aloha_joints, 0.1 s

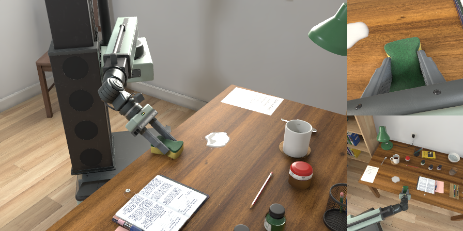R joints 98 64 48 -70 107, 131 -692 25, 64 -45 -62, -57 -82 0, 44. Torso joints 434. Camera 4 -1706 757, 12 85 -52, 99 -16 -3
[1.713, 0.064, 0.843, -1.213, 1.874, 0.40, 0.434]

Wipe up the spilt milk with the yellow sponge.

[1.713, 0.065, 0.842, -1.214, 1.875, 0.38, 0.434]
